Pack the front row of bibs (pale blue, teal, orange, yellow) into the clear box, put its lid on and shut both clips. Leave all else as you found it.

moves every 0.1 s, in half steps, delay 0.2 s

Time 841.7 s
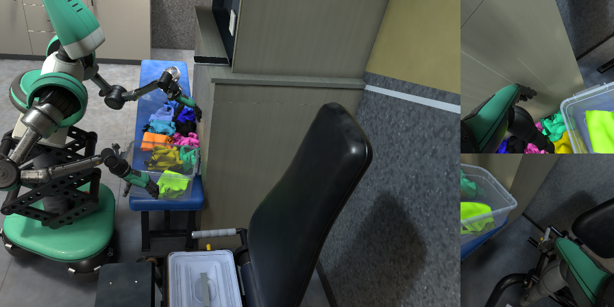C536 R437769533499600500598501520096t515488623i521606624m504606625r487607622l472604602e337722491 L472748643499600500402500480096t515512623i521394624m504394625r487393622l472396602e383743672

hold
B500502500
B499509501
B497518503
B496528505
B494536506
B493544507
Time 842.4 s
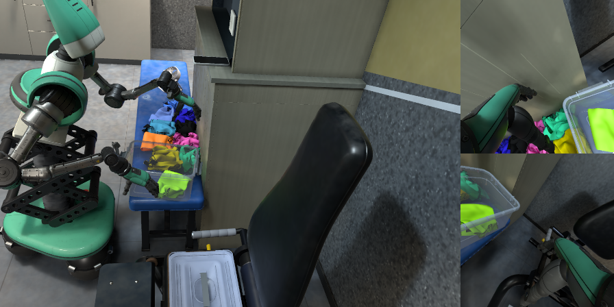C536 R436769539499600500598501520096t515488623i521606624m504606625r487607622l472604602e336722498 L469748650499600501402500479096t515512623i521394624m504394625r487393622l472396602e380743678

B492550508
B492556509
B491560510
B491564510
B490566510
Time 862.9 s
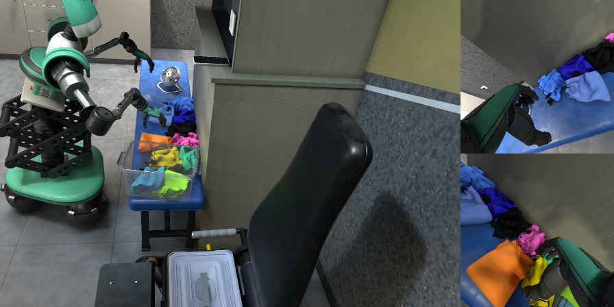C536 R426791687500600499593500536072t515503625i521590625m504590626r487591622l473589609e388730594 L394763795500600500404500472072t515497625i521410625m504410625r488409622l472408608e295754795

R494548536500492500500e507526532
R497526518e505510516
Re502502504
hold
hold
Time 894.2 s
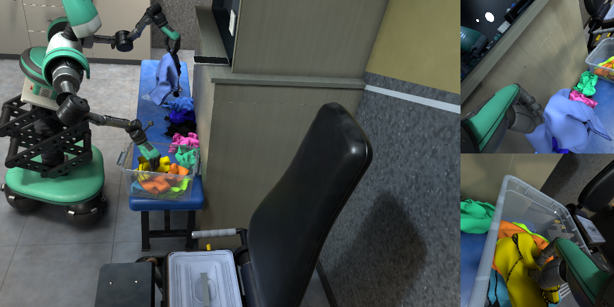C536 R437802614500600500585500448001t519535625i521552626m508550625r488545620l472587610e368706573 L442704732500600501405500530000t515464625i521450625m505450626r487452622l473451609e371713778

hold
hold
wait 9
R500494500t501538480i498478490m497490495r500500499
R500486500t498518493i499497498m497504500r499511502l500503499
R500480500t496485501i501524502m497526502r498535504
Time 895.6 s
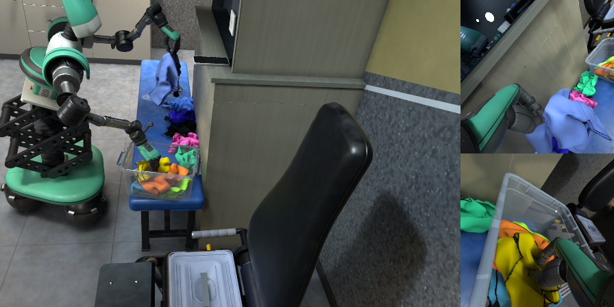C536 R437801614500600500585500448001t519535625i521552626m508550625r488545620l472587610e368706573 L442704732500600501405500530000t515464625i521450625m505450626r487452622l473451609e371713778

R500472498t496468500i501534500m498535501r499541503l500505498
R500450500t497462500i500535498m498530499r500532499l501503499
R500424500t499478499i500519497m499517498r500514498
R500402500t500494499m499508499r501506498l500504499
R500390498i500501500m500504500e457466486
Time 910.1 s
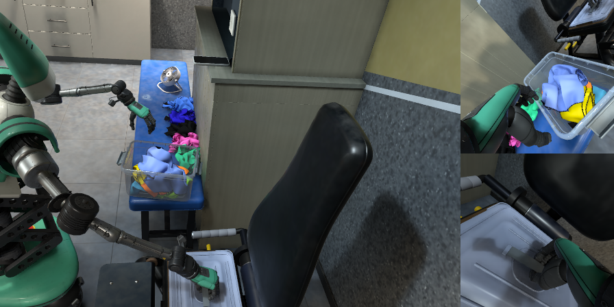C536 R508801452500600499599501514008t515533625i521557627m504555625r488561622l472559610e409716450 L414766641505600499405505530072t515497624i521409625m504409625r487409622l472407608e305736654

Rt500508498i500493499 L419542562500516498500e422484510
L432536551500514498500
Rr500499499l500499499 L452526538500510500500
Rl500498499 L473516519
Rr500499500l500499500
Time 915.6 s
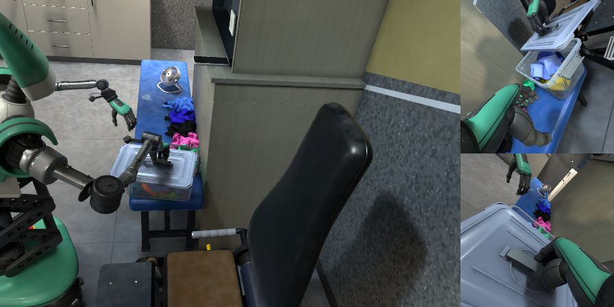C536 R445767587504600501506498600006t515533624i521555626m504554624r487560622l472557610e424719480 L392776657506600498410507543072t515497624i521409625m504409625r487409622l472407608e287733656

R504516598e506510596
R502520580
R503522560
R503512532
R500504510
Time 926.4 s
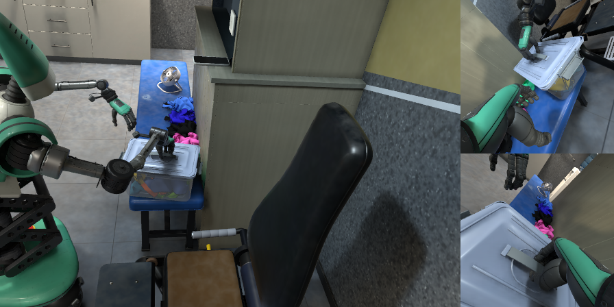C536 R448780612506600502505498600007t515533624i521554626m504554624r487560622l472556609e423726507 L392776657506600498410507543072t515497624i521409625m504409625r487409622l472407608e287733656

Rt500501500i500499500l499500500
Rt500499500i500501500m500501500r500501500l500501500
Rt500499500i500501500m500502500r500502500l501502500
Rt500498500i500502500m500503500r500503500l501503500
Rt500498500i500503500m500503500r500503500l500503500
Rt500494500i500509500m500508501r500506500l500507500
Rt500487500i500518499m500513501r500510500l500510500
Rt501482499i500517499m500515500r500511500l499515500
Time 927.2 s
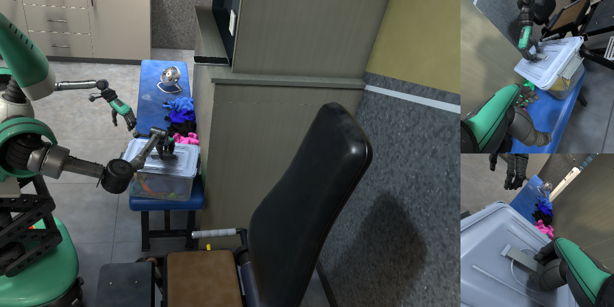C536 R448780612506600502505498600015t515529624i521559626m504559625r487564622l472561610e423726507 L392776657506600498410507543072t515497624i521409625m504409625r487409622l472407608e287733656

Rt501483499i500510499m500510500l501510500
Ri500505500m500507500l500507500
Rt500490500m500506501
R500498500t500490501i500506502m500507502 L498502496
R500480500t500497501i500503501m500504501 L485508483500496500500
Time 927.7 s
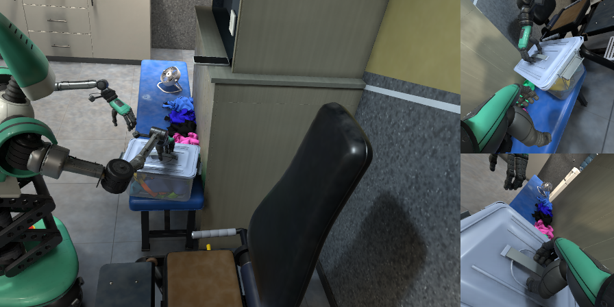C536 R448780612506600502505498600038t516518623i521571624m504570624r487575622l472576610e423726507 L392776657506600498410507543072t515497624i521409625m504409625r487409622l472407608e287733656

R500460500t500506500i500499500m500502501 L470514467500490498500
R504444498t500514499i500495499m500498500 L456522448498486496500
R510444498500504500500t499502501i500502500m500501501 L445526436498484496500
R522460495504516502500 L441530431498482496500
R534478492508528502500 L443530431500482496500
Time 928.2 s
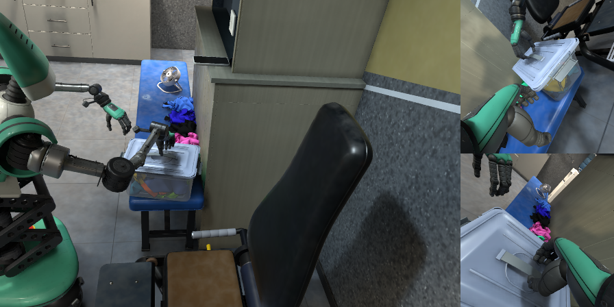C536 R449771612506600502506498600030t515526623i521569625m504572625r487575622l472576610e425723506 L384780648508600498407509535072t515497624i521409625m504409625r487409622l472407608e275729655

R542492488510536502500m500501500 L443530431498482498500
R545494486510538502500 L445530430498482498500
R547496488510538502500e501496484 L447532428498482498500
R547496488510536502500 L451534426498482496500
R547498488510536502500 L462538424498482496500
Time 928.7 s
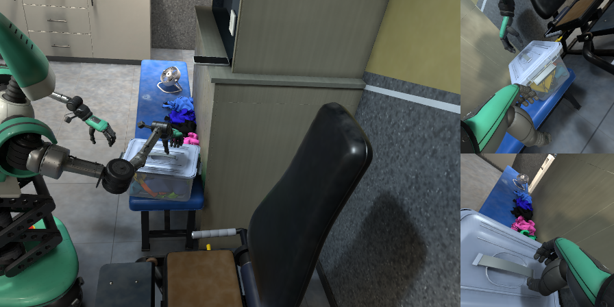C536 R460767610505600508536490593040t515519625i521574625m504574626r487575622l472576610e425722502 L369788629512599499403512519072t515497624i521409625m504409625r487409622l472407608e262718653

R545502488510536502500 L476542421498480496500
R545502488510538500500 L492544422500478496500
R545502488510538500500 L505546426500480496500
R545504488510536502500 L515540435500484496500
R545506488510536502500 L518532449500488498500
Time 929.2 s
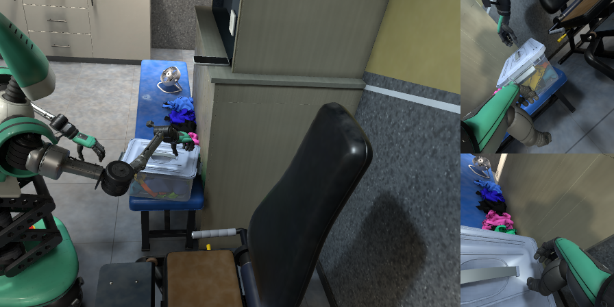C536 R472768607508599515564483575040t515519625i521574625m504574626r487575622l472576610e425724500 L365799609516599499401516501072t515497624i521409625m504409625r487409622l472407608e257734643

R545508488510538500500 L513518471500492498500
R543510488510538500500
R545512488510538502500e497506516
R546512490510536502500
R546512490510536500500
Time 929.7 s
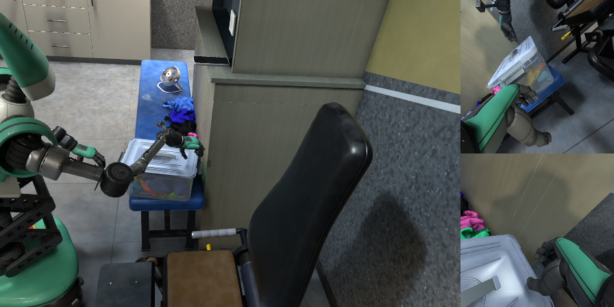C536 R484770604513597520585478548040t515519625i521574625m504574626r487575622l472576610e424726503 L367803602518598500402518495072t515497624i521409625m504409625r487409622l472407608e257746634

R543514488510536500500
R542512490510536502500
R536510490508532502500
R522506493504520500500
hold
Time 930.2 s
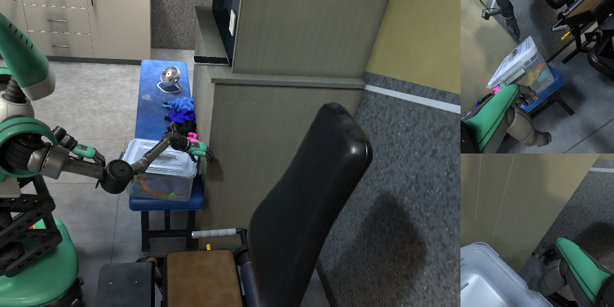C536 R495773601519595524596477517040t515519625i521574625m504574626r487575622l472576610e422728510 L367803603518598500402518495072t515497624i521409625m504409625r487409622l472407608e257745634

hold
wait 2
Rt502499500i500498500m500499500r500499500
Rt516482499i501492501m500491501r499491501l500486500
Rt515475500m500488499r499486497l500485499
Rt514473497i501491500m500487497r500485496l501485498
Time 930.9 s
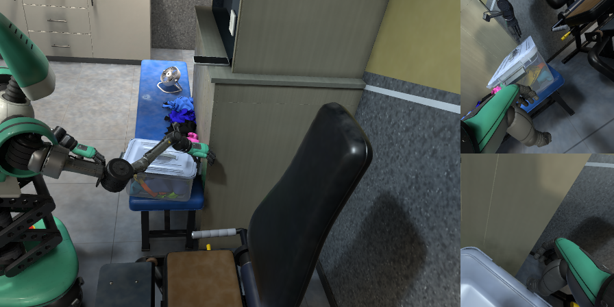C536 R496773601520595524596476514042t519515625i521571626m504572626r487573622l472573610e422729511 L367803603518598500402518495072t515497624i521409625m504409625r487409622l472407608e257745634

Rt514474493i500489499m500486496r501486495l503486496
Rt514476489i499489498m500488496r502488497l504487495
Rt514480488i499488498m500489497r502489497l504489495
Rt516488489i499491498r501492498l503493495
Rt517493489l502496497
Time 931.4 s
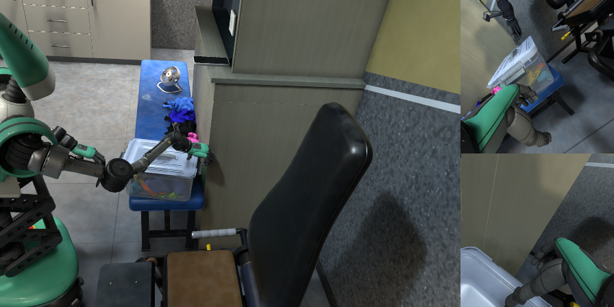C536 R496773601520595524596476514062t544476616i521555624m504551621r488550616l476549604e422729511 L367803603518598500402518495072t515497624i521409625m504409625r487409622l472407608e257745634

Rt517493488i500498499r500498499
Rt515495489
Rt514500492
Rt515501490
Rt515500488
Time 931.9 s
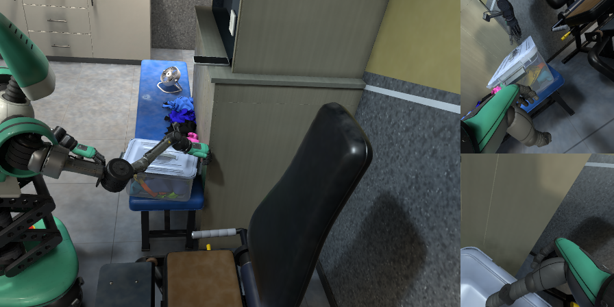C536 R496773601520595523596476514060t571473603i521549623m504548620r489545615l478545601e422729511 L367803603518598500402518495072t515497624i521409625m504409625r487409622l472407608e257745634

Rt514499486 Lt516490501i501491499m500496501
Rt513501487 Lt543469495i502476494m500481501r500490499l499497499
Rt512502487 Lt554444479i504462483m500458492r499479496l495488494
Rt511504488 Lt537428461i504461477m500450482r497459485l491478486
Rt511504487 Lt497427454i503477484m500464481r496463483l490475480
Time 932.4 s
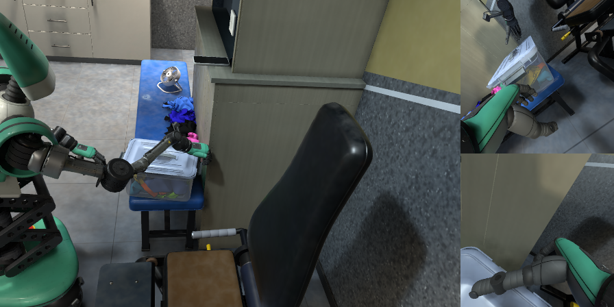C536 R496773601520595524596476514056t594477584i521549623m504548620r489545615l478545601e422729511 L367803603518598500402518495067t558468620i523385619m504387625r487398621l471404606e257745634

Rt509504488 Lt487455468i501490491m500483488r497476485l493482485
Rt508504488 Lt483479487i501494493m500491492r499490492
Rt508504487 Lt491494498m500495494r499492492l498496495
R500500500t507505488 L502502500l499500499
R500504500t506504487 L512508499
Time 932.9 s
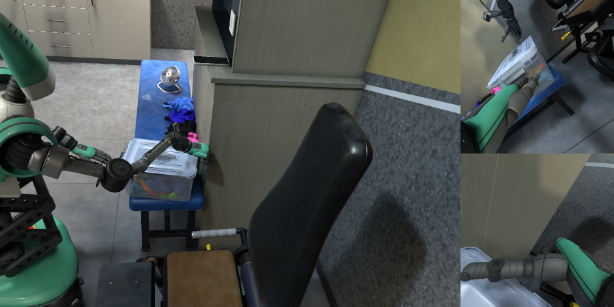C536 R496773601520595524596476514048t610486565i521549623m504548620r489545615l478545601e422729511 L367803603518598500402518495030t559397574i526358598m504347603r483358601l461380589e257745634

R502512498502500500500t506504484 L524514499502500498500m500501500l499497496
R502522498t505506485 L534516498502500496500m500501500l499495494
R502530500t505506485 L536514498502500494500t501500500m500496495e526526491
R500536502t503506485 L528504499500500496500e522516497
R500540500t502503488l503500499 L516490499500500500500
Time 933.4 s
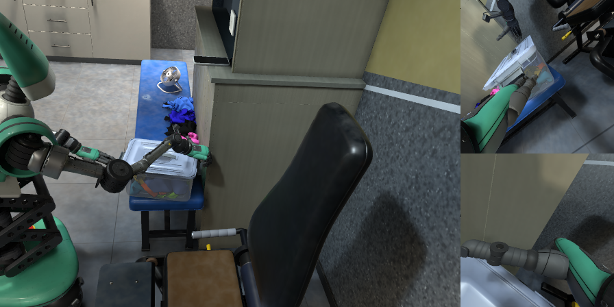C536 R497777601520595524596476514036t620497544i521549623m504548620r489546615l476545602e421730511 L374806602520598501402520495027t556396575i527357597m504352608r482355597l461379588e262751632

R500538498l505500499 L498470500498500510500l500501501
R498536500l505500499 L482458501499500522500t498499500i500501501m500501500l500498497
R498534500l506499499 L478448501497500532500t499500500m500497496
R500534500l506499499 L482444499498500536500t501500500m500495494
R500532498l506499499 L486442499498500538500t499500500i500498498
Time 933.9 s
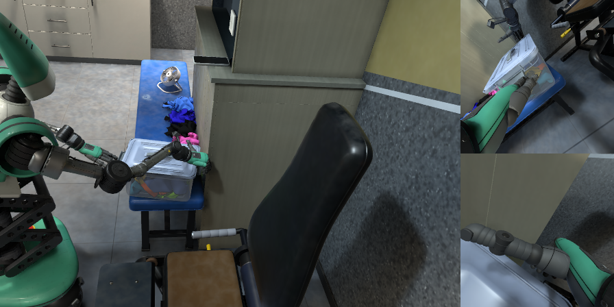C536 R497787601520595524596476514033t622501532i521549623m504548620r489546615l474547602e419733514 L372799603507600500400507495026t556396575i527358598m504352608r482355598l461380589e267750636

R500528500l506498499e496502508 L492440498498500538500t499500500i500498499m501494492
R498526500l506498498 L498440500498500540500m501495493l499498497
R498524500500500504500l506498498 L504442500498500540500m501495492
R496522500498498506500l506499498 L510444500498502538500m500495491
R496518500l506499499 L516446499498502538500i500499498m500494491e608498507
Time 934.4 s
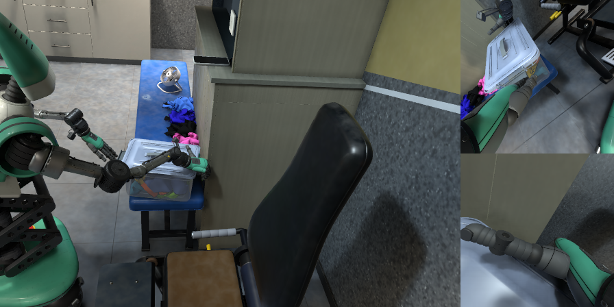C536 R497795601519595524596477514033t622501532i521549623m504548620r489545615l474546602e417735517 L369785603472596498404472494028t555396574i527356597m504350606r482355597l461380588e286754639

R492514500500500504500l506499499 L520450499498500536500m501495491e609482513
R492510500500500506500l506499499 L524456499500500534500m501496494e599472514
R492504500498500506500l506499499 L526466499499500530500i500499498m501495493e583466512
R490500500498500504500l506499498 L524474499499500524500i500499498m501494492e567456519
R490500498l506498498 L518484499499500514500i500498497m501492491e541462520
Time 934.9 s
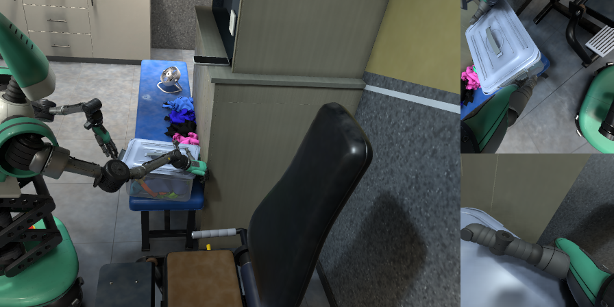C536 R495798601515596524597482514033t622501532i521549623m504548620r489546615l474547603e416735518 L373773603443582497418443495027t555396574i527358599m504351604r482355597l461380588e311750641

R492500498l506498498 L512494501i500498497m501491491e519476515
R498492500i499498499l506499499 Lm502491492e504490508
R502484500i499495498l506499499 Lm502490490
R506476502500500498500i499492496l506499499 Lm501490490
R508472502502500496500i500490495l506498499 Lm501490491
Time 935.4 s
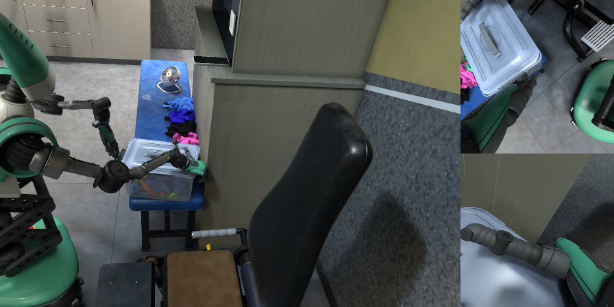C536 R494797601514596523597483514034t622501532i520552624m504548620r489545615l474547602e417735516 L374771603438578497422438496025t555396574i526359600m504352606r482355597l461380588e317745644

R508470502502500492500i500490495l506498499 Lm501490490
R506470502504500490500i500491496l506498498 Lm501490489
R502470502503500486500i499492497l506499498 Lm501487483
R498470502503500482500i499494499l506499498
R494472504503498478500i499495499l506499499 Lm501486482
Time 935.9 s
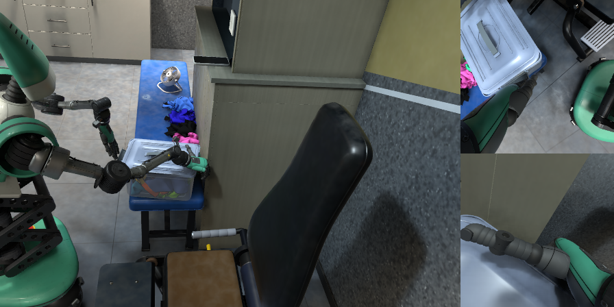C536 R496791600520595524596476513032t622501532i521548622m504548620r489546615l474546602e418734514 L374771603437578497422437496026t555396574i526359600m505352609r482355597l461379588e317745644

R490474504505498476500l506499499 L506498500m501486481
R488476505505498476500i500490495m501498497l506499499 Lm501486481
R484476507505498476500i500491496m501496496l506499498e499506482 Lm501486480
R481482513503498480500m501494494l506498498 Lm501485479
R477486519503498484500i498489495m501491493l506498499 Lm501485478
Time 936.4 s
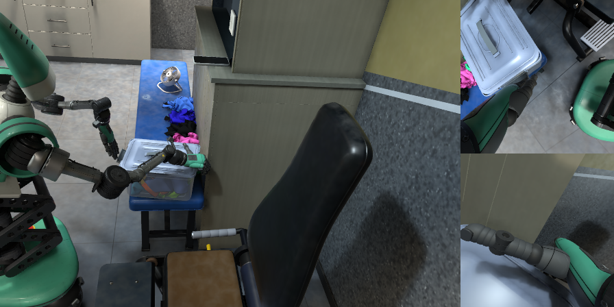C536 R497785600539588526589457513037t622501532i522553625m505551621r489546615l474547602e418736509 L374771603437577497423437496026t555396574i526359600m505351608r482355597l461379588e317745644

R477498519m500487491l506499499
R483508515502498498500i498487494m499487493l506499499 Lm501487479
Ri499486493m497488494l506499498 Lm501487479
Rm499489495l506499498 Lm501487478
R486514511i500485492m501489495l506499498 Lm501487479
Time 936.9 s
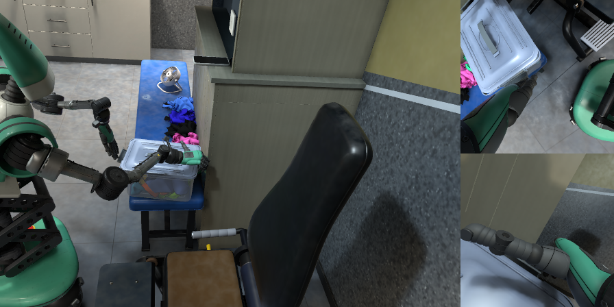C536 R496782602547584528585449511036t622501532i520552624m505551620r489546615l474547602e418737509 L374771602437578497423437495027t555396574i526359600m504349605r482355597l460379588e317745644

Ri498485492m500489495l506499499 Lm501488480l500501501
Ri499485492m502488495l506498499 Lm502489480l500498497
R486512507i500485492m503488494l506498499 L510496502m501489481
R486510507m503488492l506498499 L508494502m501490482e502488510
R486508507m502488491l506499498 L508492500m501486480e505482514
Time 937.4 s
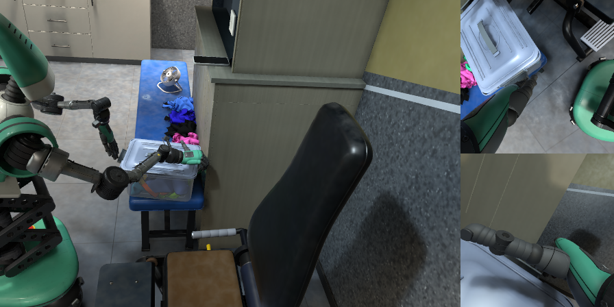C536 R496781602547584528585449511033t622501532i521549623m503549621r489545614l474547602e418737509 L374771602437578497422437496027t555396574i526359600m504350602r482355597l461380589e317745644

R488508507i500488494l506499498 L510492500e507482512
R488508505i500490495m500489491l506499498 L512492499m501490487e506484508
R486510505i501493497m500490492l506499499 L514494501m501490488e508484508
R486512505i501496500m500492493l506499499 L514496501l499498497e508484508
Ri501501502m500494495l506498499 L512500501e508486508
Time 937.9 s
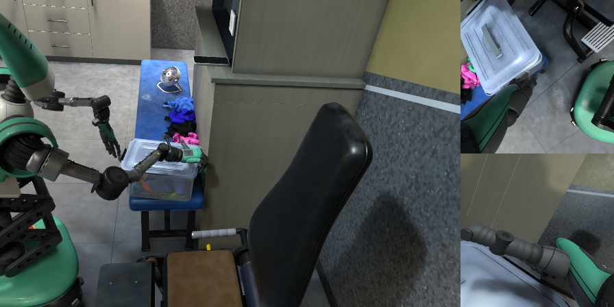C536 R495779602547584528585449512030t622501532i519545621m506546619r489545615l474547602e418736508 L375768602439579497421439495028t555396574i526359600m505346597r482355597l461379588e318740647

Ri502503502m500494496l506498499 Lm500495495
R492514502i503506501m501495497l506498498 Lm500498499
Ri503507501m502495499l506499498 Lm500501502
Ri501508501m502495500l506499498 Lm500501502
Ri498502500m502494501l506499499 Lm500502503
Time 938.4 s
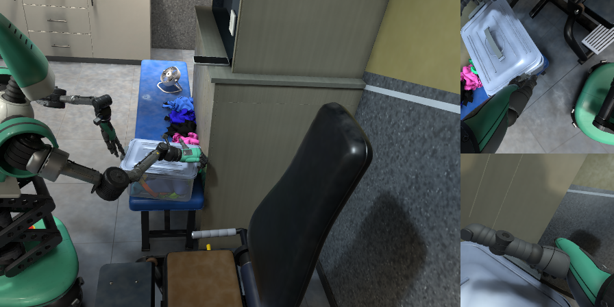C536 R494779602546584528585449512034t622501532i523552623m503549619r489545615l474546602e418736508 L377768602439579497421439496033t555396574i526359600m505337588r482355597l461380588e319738648

R494512504500498502500i498497499m501492499l506499499 Lm499503505
Ri498495499m500489496l506499499 Lm499503506
Ri499496499m499487491l506498499 Lm499504507
Rm500488492l506498499 Lm499505507
R490510508m501489492l506498498 L500506502498500504500m499506508e502494502
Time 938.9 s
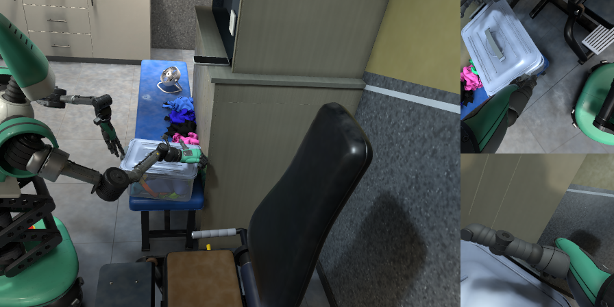C536 R494780602546584528585449512035t622501532i521551623m504550623r489545615l474547603e418736508 L377768602439580497421439496032t555396574i526359600m505339591r482355597l461380588e319738648

R486510511m500490492l506499498 L502506502m500506508e504490506
R482512511m499491493l506499498 L502508502498498506500m500507510e504488506
R482514509m500492493l506499499 L502510502m500507510e504488506
R484514509m501489492l506499499 Lm500508510e504488506
R484514509i500498500m502487491l506499499 L502512502m499508511
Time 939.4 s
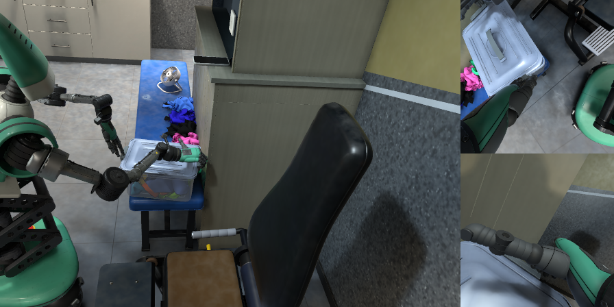C536 R493779602546584528585449512035t622501532i521551623m504551621r489545615l474547602e418736508 L378768602440580497420440496031t555396574i526359600m505341595r482355597l461379588e319735650

R484516507i500496499m503487491l506499498 L502514502m499509511e508490504
R482516507i500494498m502487491l506499498 L502516502m499510512e508486504
R482518507i500493497m502487492l506498499 L502516502e510488504
Ri499490495m500487493l506498499 L502518502e512492499
R482516511i498487493m499487493l506498499 L500518502m500508509
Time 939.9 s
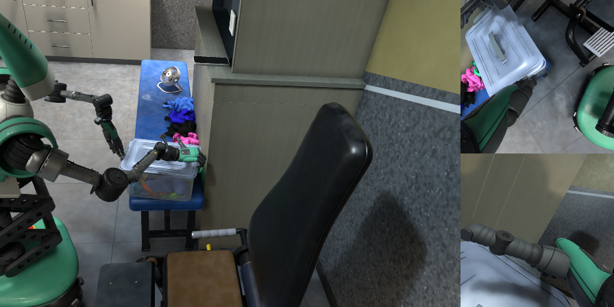C536 R492779602547584528585449512038t622501532i522553624m506554622r489545615l474547602e418737507 L379768602442581497419442496029t555396574i526359600m504345601r482355597l460379588e320731652

Ri498486493l506499498 Lm500508509
Ri498485492m498485491l506499498 Lm500508509
R492520502m504486491l506499498 Lm500508508
Ri498495498l506499499 Lm500509508
Ri500503502l506499499 Lm500508508
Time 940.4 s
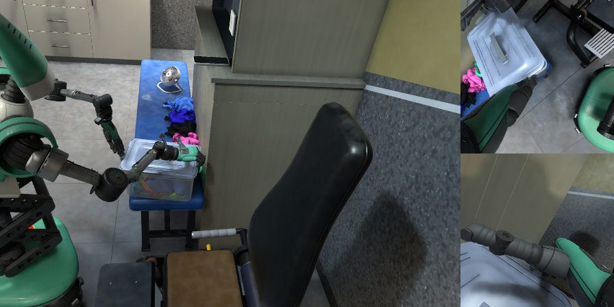C536 R491778603547584528585448512033t622501532i523542619m504556624r489545615l474547602e418737507 L380768602443582497418443495028t555396574i526359600m504347603r482355597l460379588e320730652

Ri502509505l506499499 Lm500507507l500501501
Ri501515506l506498499 L498518502m499508507l500498497
Ri501516506m505486491l506498498 L502518502m499508507e516492497
Ri499509503l506498498 L504518502e518486499
Ri498498499l506499498 L504518502e518488497
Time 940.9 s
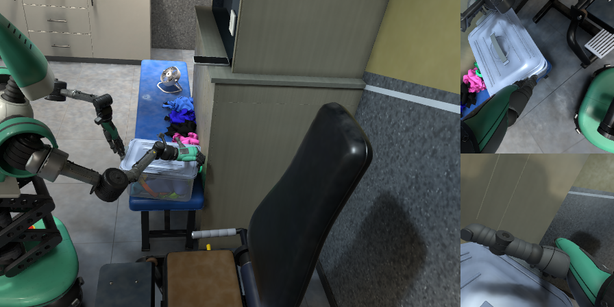C536 R491779603547584528585449512040t622501532i523555625m502557623r489546614l474547603e418737507 L380768602443582497418443495028t555396574i526359600m504348603r482355597l461380589e320730652

Ri498493498l506499499 L504518502
Ri499491497m497486492l506499499 L504518502
Ri499488495l506499499 L504518502m501503503
Ri499484493l506499499 L504520502m501501502
Ri499484492l506499498 Lm501500501
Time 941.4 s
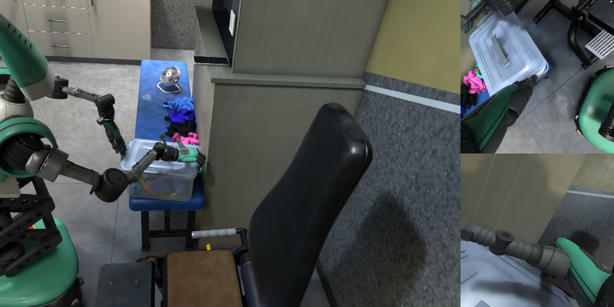C536 R491779603547584528585449512040t622501532i521554625m504558623r489546615l474547602e418737507 L383767602443582497418443495026t555396574i526359600m504353607r482355597l461379588e322727652

Ri499484492l506498498 Lm500498499
Ri499485492m502486492l506498498
Ri499490495l506498499
Ri500495498l506499499 L498520502m501497497
R500520502i501502502m501489494l506499499 L496514502m501496496
